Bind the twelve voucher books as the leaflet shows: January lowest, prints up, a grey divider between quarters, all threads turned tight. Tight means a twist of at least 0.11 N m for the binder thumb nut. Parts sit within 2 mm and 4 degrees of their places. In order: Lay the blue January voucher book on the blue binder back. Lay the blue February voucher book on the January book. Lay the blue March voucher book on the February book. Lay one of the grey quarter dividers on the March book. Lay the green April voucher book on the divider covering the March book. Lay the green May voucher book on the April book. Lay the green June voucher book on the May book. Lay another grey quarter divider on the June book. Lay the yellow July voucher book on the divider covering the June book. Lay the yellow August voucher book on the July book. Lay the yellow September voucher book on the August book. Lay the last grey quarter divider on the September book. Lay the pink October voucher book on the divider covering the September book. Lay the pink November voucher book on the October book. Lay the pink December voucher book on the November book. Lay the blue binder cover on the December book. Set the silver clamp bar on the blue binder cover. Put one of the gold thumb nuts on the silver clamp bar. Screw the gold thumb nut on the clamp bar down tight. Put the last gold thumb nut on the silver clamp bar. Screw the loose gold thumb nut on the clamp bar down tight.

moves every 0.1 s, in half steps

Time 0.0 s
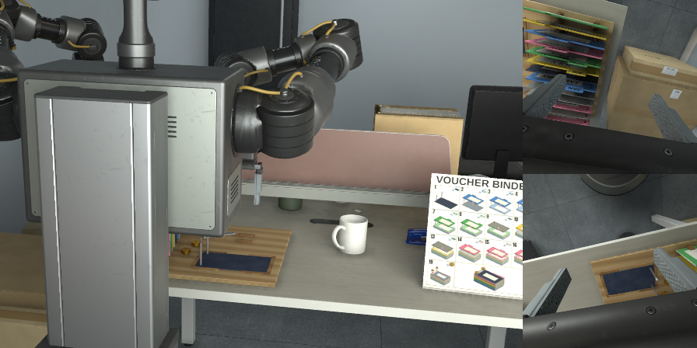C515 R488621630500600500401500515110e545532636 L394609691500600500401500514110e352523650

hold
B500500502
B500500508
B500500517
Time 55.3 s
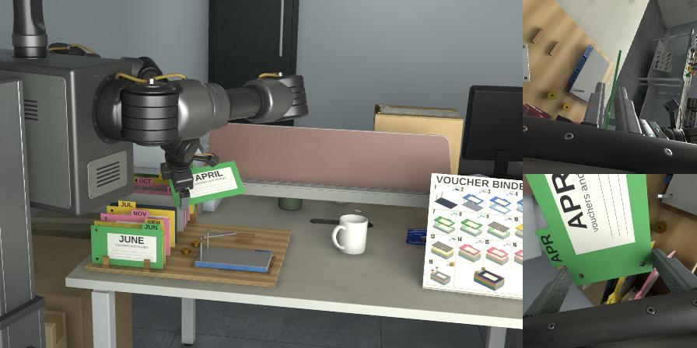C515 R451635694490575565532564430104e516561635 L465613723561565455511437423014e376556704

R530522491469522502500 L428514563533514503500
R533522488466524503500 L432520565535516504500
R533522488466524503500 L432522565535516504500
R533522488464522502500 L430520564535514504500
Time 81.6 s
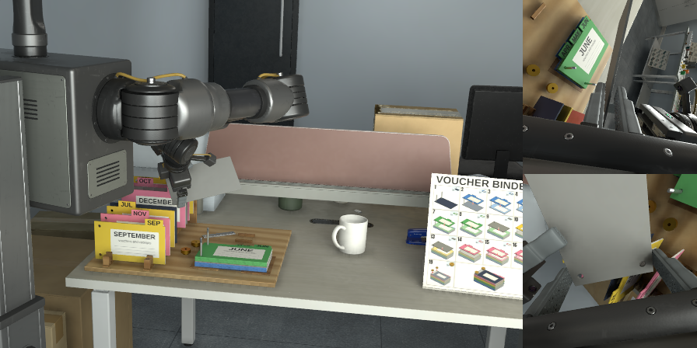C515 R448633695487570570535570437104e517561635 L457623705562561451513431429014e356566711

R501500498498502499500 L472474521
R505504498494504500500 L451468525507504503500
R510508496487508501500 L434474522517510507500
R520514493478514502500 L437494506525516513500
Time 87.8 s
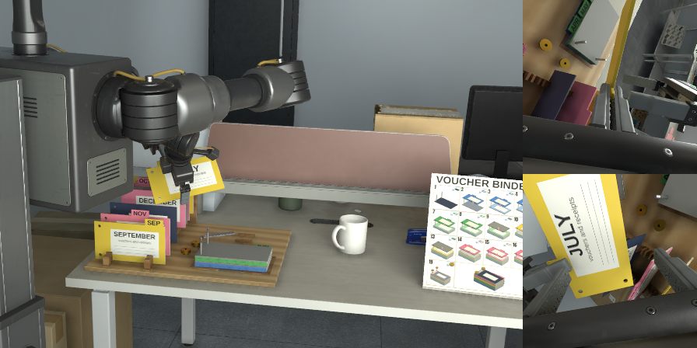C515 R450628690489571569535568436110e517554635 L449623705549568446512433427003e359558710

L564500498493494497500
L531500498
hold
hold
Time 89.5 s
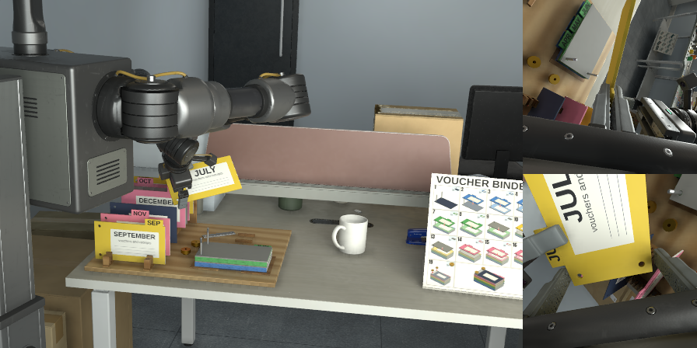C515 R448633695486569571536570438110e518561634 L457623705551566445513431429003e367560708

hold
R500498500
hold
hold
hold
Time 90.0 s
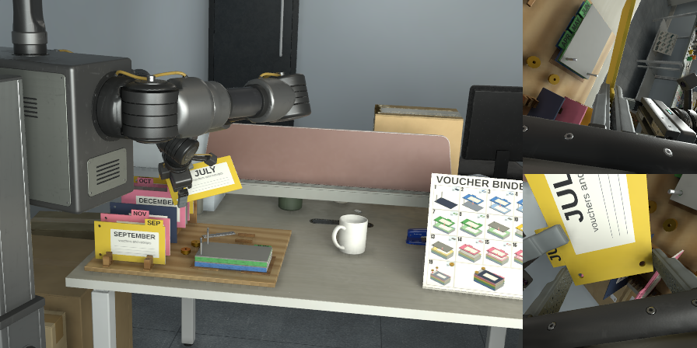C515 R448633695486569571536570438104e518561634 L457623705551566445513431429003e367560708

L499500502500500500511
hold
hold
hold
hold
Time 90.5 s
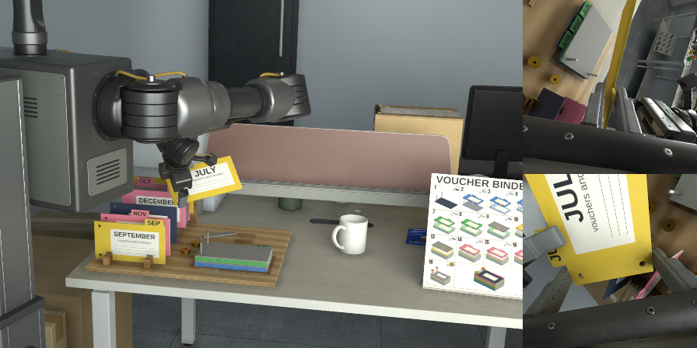C515 R448633695486570571536570438104e518561634 L457623705551566445513431429014e367560708

hold
L494492504
L486480514
R503502499498502499500 L471468533503502499500
R508506497491506501500 L454462552509504499500
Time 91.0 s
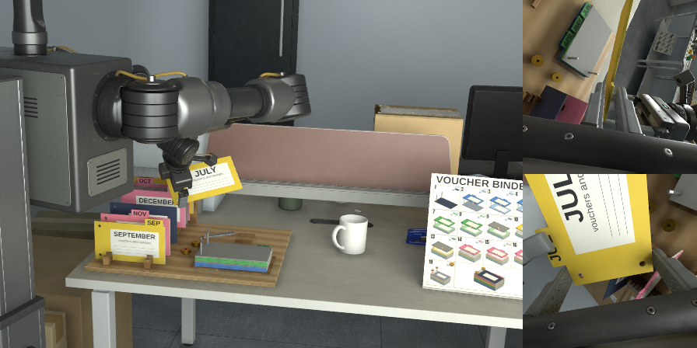C515 R448633695487570570536570438104e517561634 L454620708551566445513431429014e365557708

R518512494482512501500 L449468565518506499500
R525518491473518502500 L451490566527510498500
R531524489467522501500 L457510567533512499500
R532524490466522503500 L460518566536512498500
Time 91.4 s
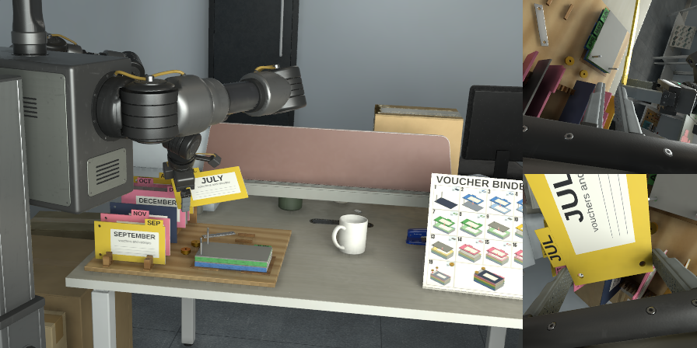C515 R453636693492580559527559424104e514557637 L445617721549574454507444418014e361549709

R534524490464524502500 L460518566536512498500
R532522490466524503500 L460516566536514498500
R531520489467522501500 L460514566536514498500
R531520487467522501500e481490514 L460514566538512498500
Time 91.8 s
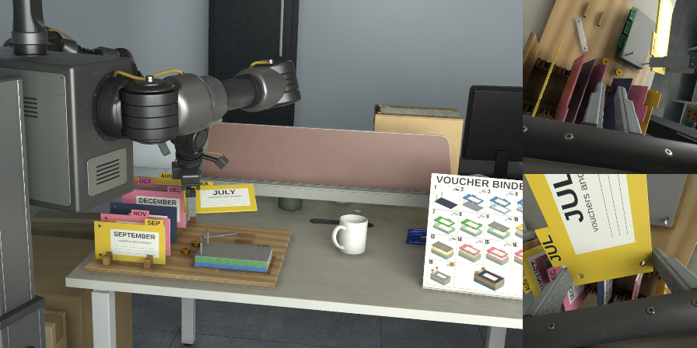C515 R459641691498591541513541410104e511555639 L438620733547582467499463407014e358545710

R531520487464522502500e479492515 L460516566538512498500
R531520487466522503500 L462514566536512498500
R530522486466522503500 L464528561531510498500
R529522488467522501500 L469548554529510499500
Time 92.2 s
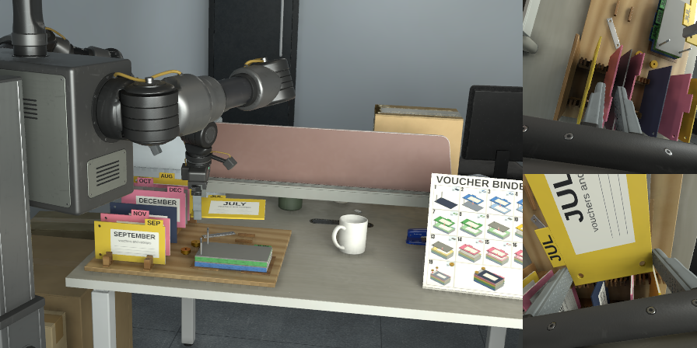C515 R466646688500599515496515401104e508554641 L429624748547587487490490401014e353544710

R524534490471518501500 L478562536522508500500
R518552494480512500500 L488558519
R509562495491506501500 L495540507
R503556497 L500518500
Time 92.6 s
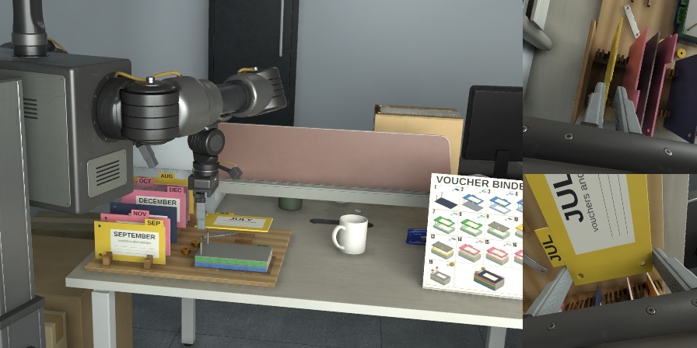C515 R470655687500600499486499401104e504561644 L425635754546588493486500401014e353550711

R503538499500502500500
hold
R498504499
hold
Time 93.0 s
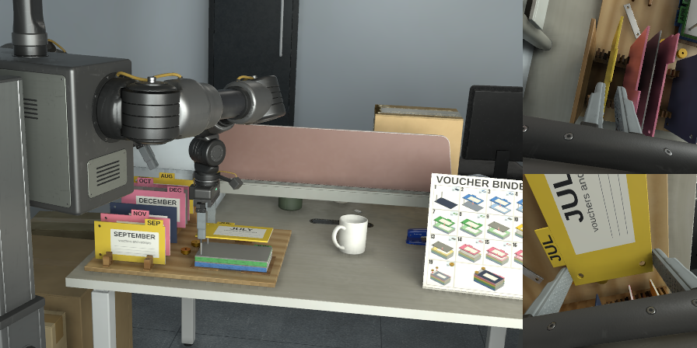C515 R470660687500600499485499401104e503564644 L426636753546589493486500401014e353551711

hold
R502504501 L500514500501500498500
R502510501 L500528500
R500514500 L497540501
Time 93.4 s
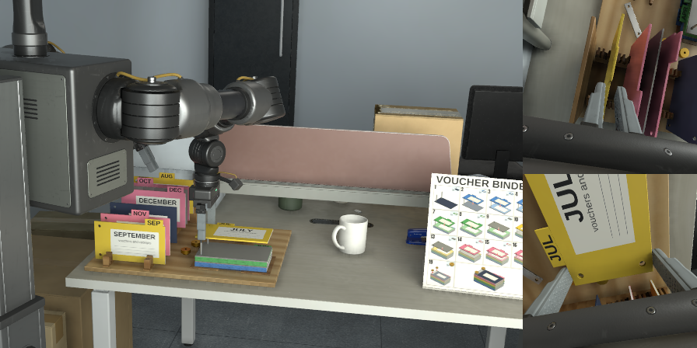C515 R470661687500600499485499401104e503565644 L426639753547588494486500401014e352553711

R500514500 L499542502
R501514498 L500540500
R501514498 L501530498500500500486
R501512498 L501518498
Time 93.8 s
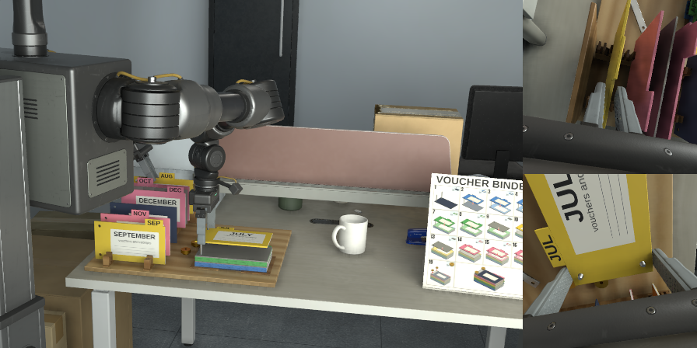C515 R470664687500600499486499401104e503567644 L425646753547588493486500401014e354558711

R500510500
hold
hold
R500500500
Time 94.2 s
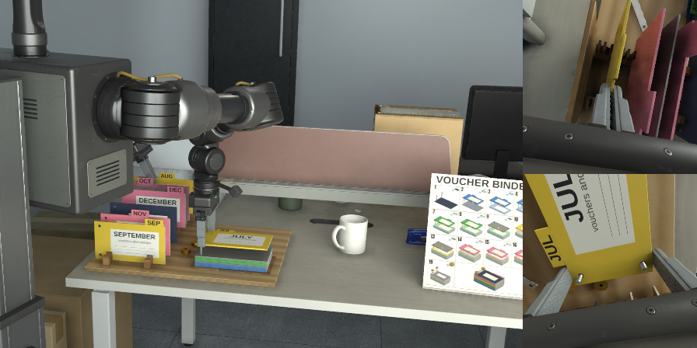C515 R470666687500600499486499401104e502568645 L425647753547588494486500401003e354559711

hold
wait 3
R500516500 L500482500
R500530500 L500462500
R500536500 L504438500
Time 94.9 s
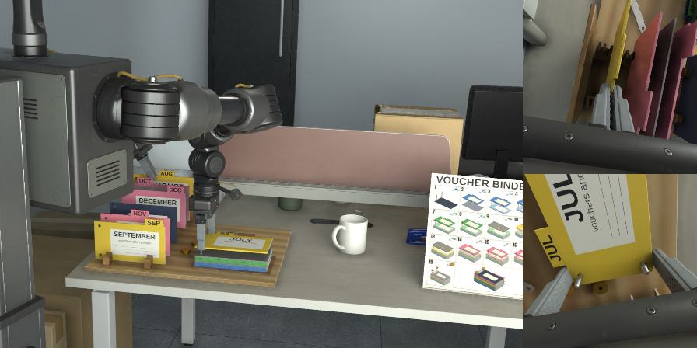C515 R470669687500600499485499401104e502570645 L425644754547588494486500401003e353557711

R500528500501500498510e491512501 L508426497
R501516498 L517422496
R501500498 L523424497
R500478500 L528428494
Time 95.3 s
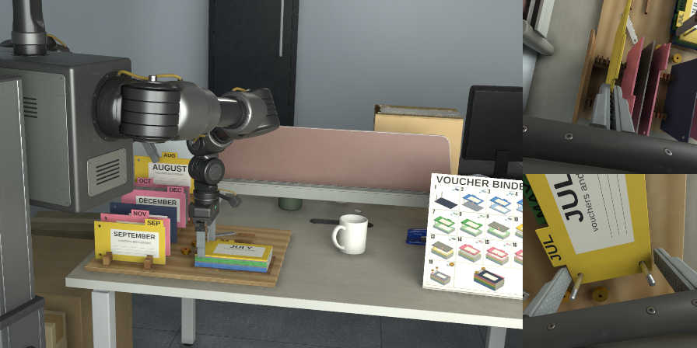C515 R470673687501600499485500401110e500572645 L428629753547588494486500401003e354547711

R500452500 L533426494
R497420501502498501500 L534428490498498499500
R494400500506496500500 L536430482494496498500
R486414503518488499500 L538454462485492494500
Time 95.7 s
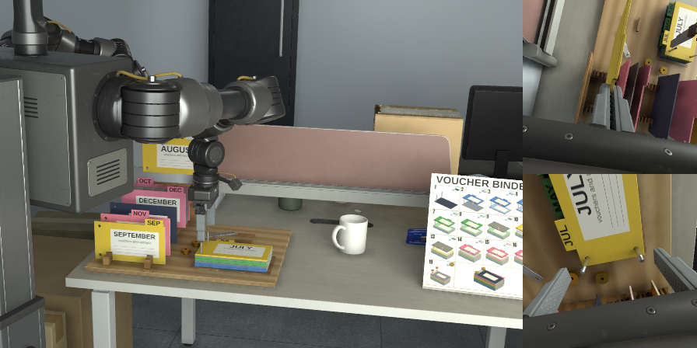C515 R470661687500600501486501401110e504563644 L434616752547588493487499401003e358539708

R477440503527482498500 L537482442475488492500
R472458506532478496500e524470484 L536508430468484489500
R468460508534478497500e518472488 L532518429466484488500
R468462508534478497500 L529520430466484488500
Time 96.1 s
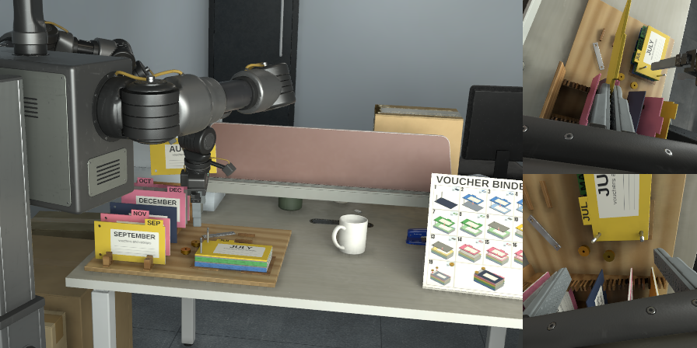C515 R465649688501598520499520402110e509556641 L442613740553583483496482402003e355542710

R467460506534476497500 L529520430466484488500
R470458505534476497500 L530520428468482489500
R470458505534476497500 L530520428467482491500
R467460506534478497500 L532518429466484488500
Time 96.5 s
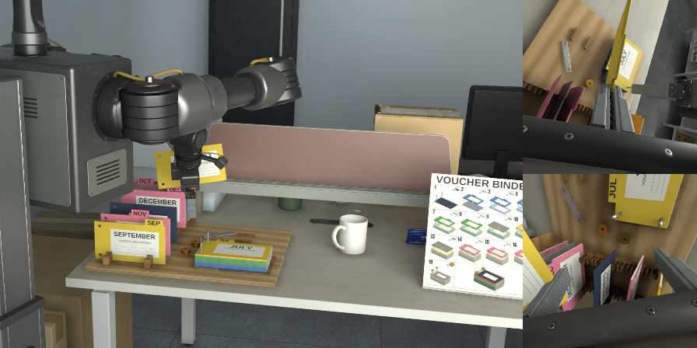C515 R458639689498589545517545412110e512553638 L449618724563572470506457410003e350553712

R467460506536478498500 L530518432466484488500
R467458506536478498500 L530520432466484488500
R469460502534478497500 L528518434468484489500
R475468503528482496500 L523514445475488492500
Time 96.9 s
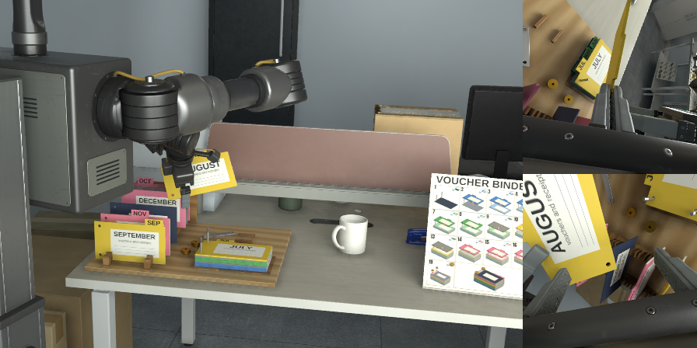C515 R451631690491576565531564430110e516554636 L455622710572559463512437423003e346567712

R482476501519486497500 L516510461483492495500
R489486500 L510504482491496496500
R496496500504498502500
R499500502502500501500
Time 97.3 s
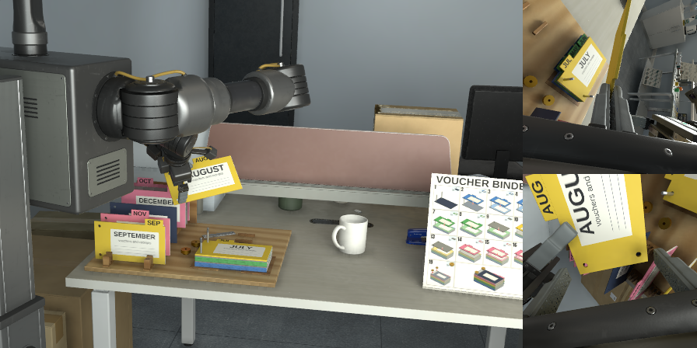C515 R449628691488570570536569438110e517556634 L457623705575553461513431429003e345572711

R500500500 L498500499
hold
hold
R498512510
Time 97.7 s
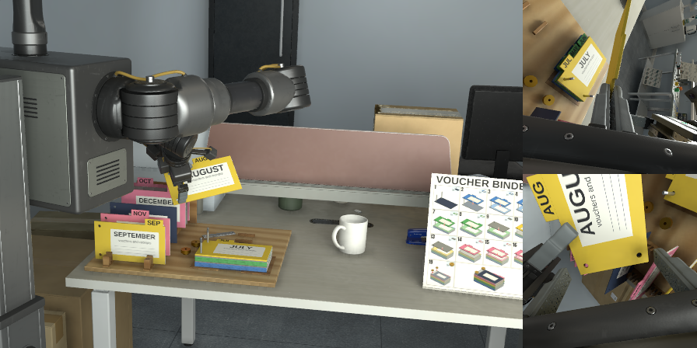C515 R449628691488570571536570438110e517556634 L457623705575554461513431429003e345572711

R499524519499500502500
R498526521e500522500
R498516514
R496508509
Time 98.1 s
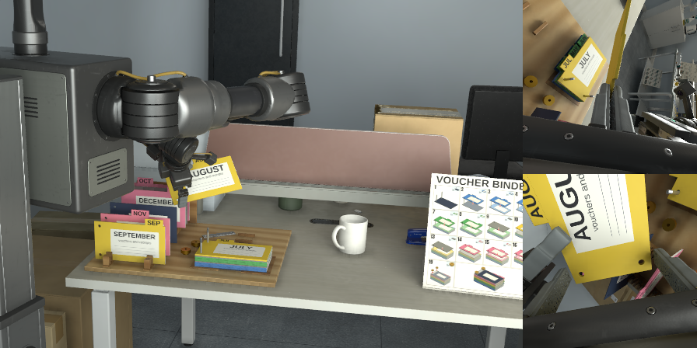C515 R448632695487570570535570437110e517560634 L457623705575554461513431429003e345572711

R498504504
hold
hold
R500500500500500500485
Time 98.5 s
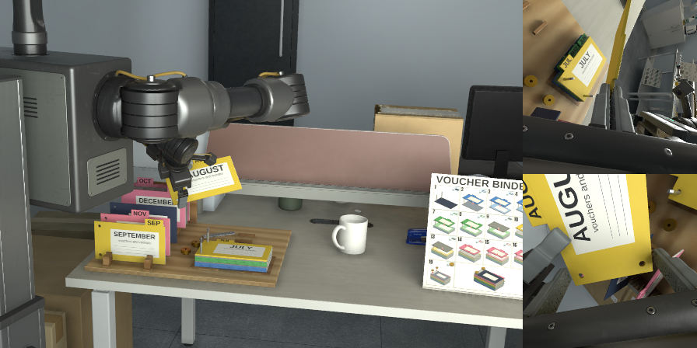C515 R448633695487570570535570438110e517561635 L457623705575554461513431429003e345572711

hold
hold
hold
L500500500500498500511
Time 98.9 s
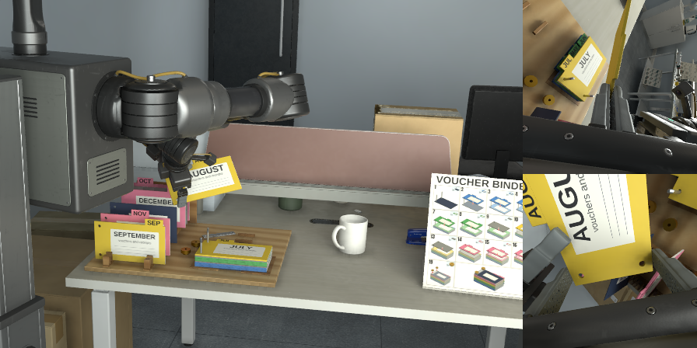C515 R448633695487570570535570438104e517561635 L457623705575554461513431429003e345572711

hold
hold
hold
L497498501
L484490506
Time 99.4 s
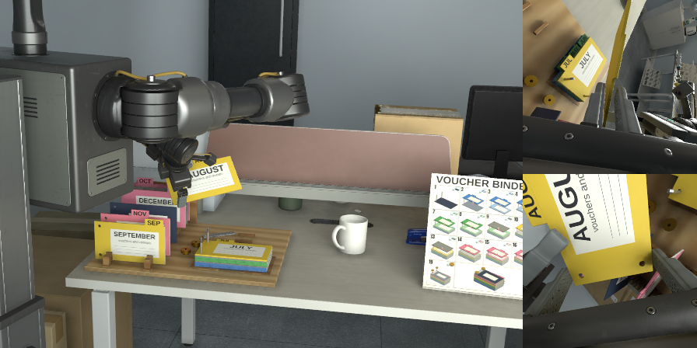C515 R448633695487570570535570437104e517561635 L457623705575554461513431429014e345572711

R501500498500502500500 L469478513500502500500
R505504498494504500500 L446472514505504504500
R512510496487508501500 L434474507511508511500
R522516494478514502500 L437492489516514518500
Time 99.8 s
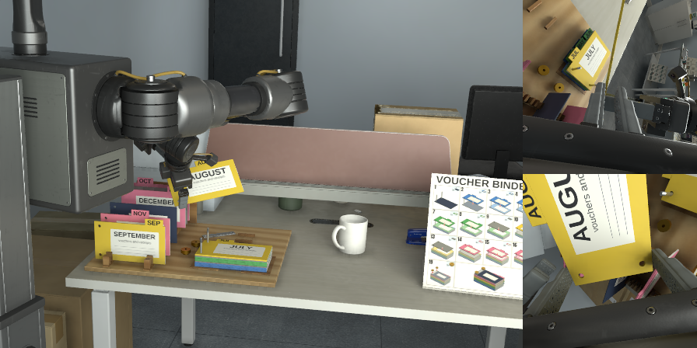C515 R449634695489573568533567434104e516560635 L448619707573557462513434427014e337566712

R529520488471520503500 L452510469521518522500
R533522488466522503500 L463522459525520523500e511446500
R535524489466522503500 L465524459527520524500e516450502
R533524488464522502500 L460524460526520526500e522452498
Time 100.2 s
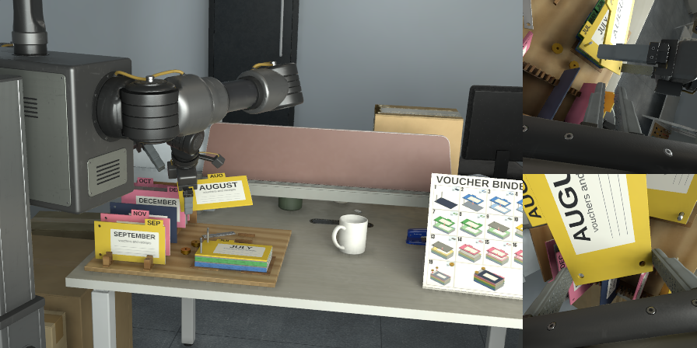C515 R456639692496587549519549415104e513556638 L438622700555575465512451414014e338556713

R533522488465522501500 L460522460524520525500
R531520489467522501500 L460520460525520523500
R531522487467522501500 L462522460525520523500
R531522487466522503500 L462522460525520523500
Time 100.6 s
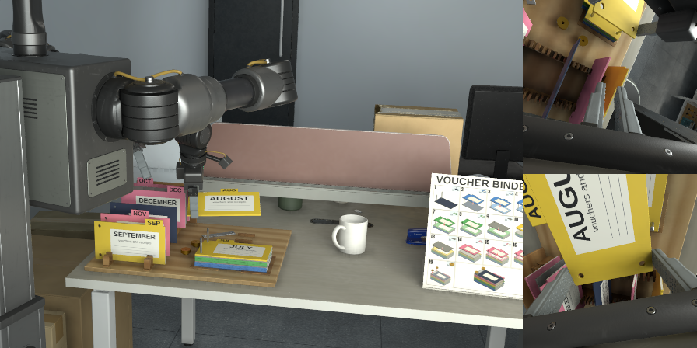C515 R463644690500596527504527404104e510555640 L430627692537589473506469405014e343548712

R531520487466522503500 L462520462524518525500
R530522486466522503500e481502514 L462520462524518525500
R527526487469520502500e475498518 L462518462525520523500
R521542491478516502500e475504518 L461518464525520523500
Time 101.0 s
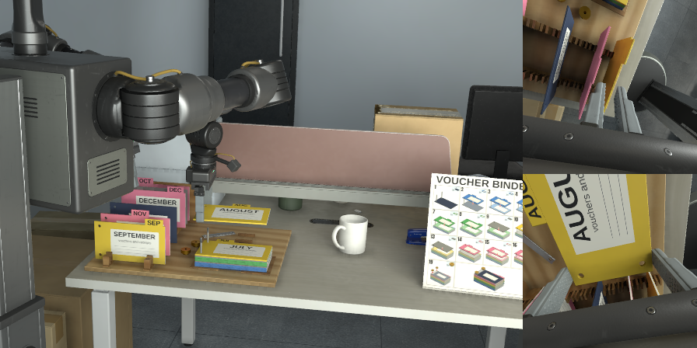C515 R469649687500600504489504401104e506555643 L422631684519597486497486401014e352542710

R513556495487510501500 L461522464525518523500
R505560498 L466542468521516522500
R503550499498500499500 L474558474518514518500
R500528500 L483562484511510511500
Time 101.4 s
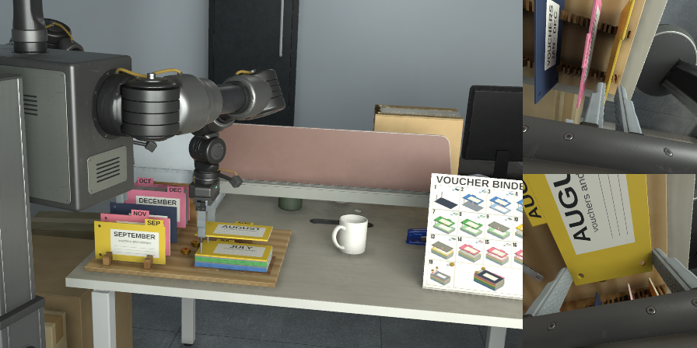C515 R470660687500600499486499401104e503561645 L416640678504600499487499401014e365541707

L492552492505504504500
L496530498
L498510499
hold
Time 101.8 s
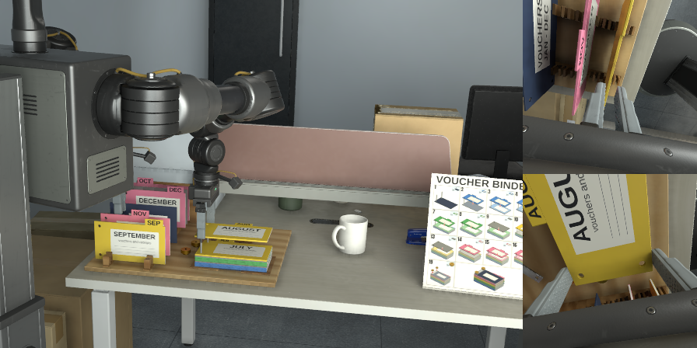C515 R470660687500600499486499401104e502562645 L415646678504600500486500401014e368546707

hold
hold
R500506500 L500514500
R500510500 L502530501
